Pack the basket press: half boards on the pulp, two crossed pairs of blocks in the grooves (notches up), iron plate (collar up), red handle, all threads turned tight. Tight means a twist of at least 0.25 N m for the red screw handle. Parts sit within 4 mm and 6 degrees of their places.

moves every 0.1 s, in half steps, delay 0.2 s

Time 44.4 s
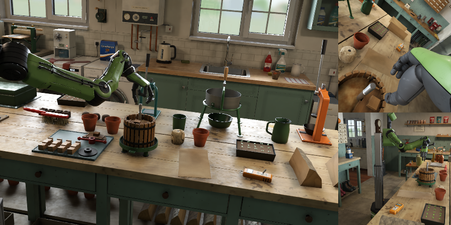C519 R477622642504600496598495480043t515518625i524576626m507576626r490540566e435598580

R496500502 B500500548
B500500561
R494500502500498498500 B500500569
R496500500 B500500571
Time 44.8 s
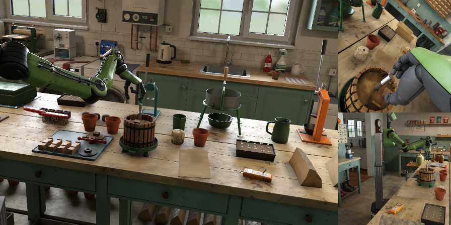C519 R463622655504600496599495490043t515518625i524576626m507576626r490540566e429598587

B500500566
B500500557
B500500544
B500500528
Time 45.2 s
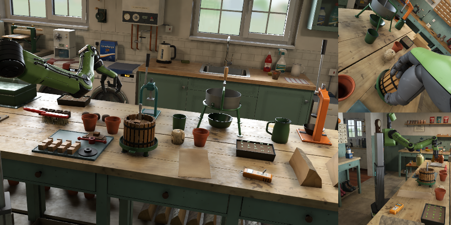C519 R430622677506600497599494510043t515518625i524576626m507576626r490540566e411598603

R504500498
R506498498500502500500
hold
hold
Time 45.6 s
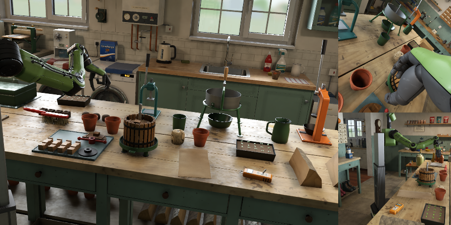C519 R418622683506600497598494517043t515518625i524576626m507576625r490540566e402598609

hold
hold
R500502500
R500512498e500512500
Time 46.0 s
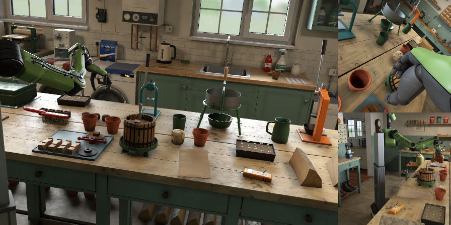C519 R419622683506600498599494516043t515518625i524576626m507576625r490540566e402598609

R500528498e500530500
R500544500e500544500
R500552502e500548500
R500554500e500548498
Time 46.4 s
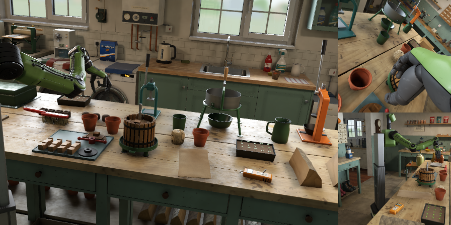C519 R419626682506600498599494516043t515518625i524576626m507576625r490540566e402601609

R500548498e500546498
R500542498e500544500
R500534500e500540502
R498520500e500528502
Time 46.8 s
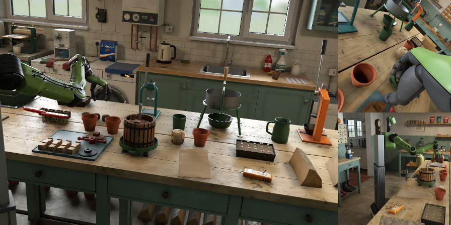C519 R419637683506600497599494516043t515518625i524576626m507576625r490540566e402611609

hold
hold
R500498498
hold
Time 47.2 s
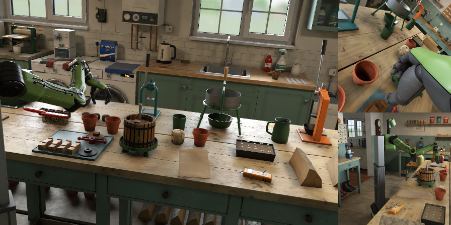C519 R419641683506600498599494516043t515518625i524576626m507576625r490540566e402617609

R500502500
R500518496498506502500
R497542490498512502500
R493574482496522504500
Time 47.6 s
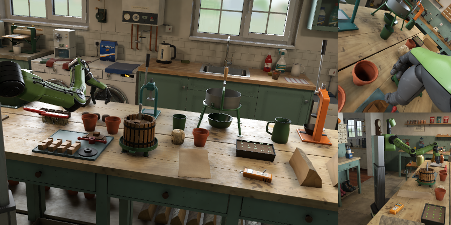C519 R419641683506600498599495516043t515518625i524576626m507576625r490540566e402617609

R490604475494530506500
R490610473496534504500
R490602473498530502500
R492578476500524500500
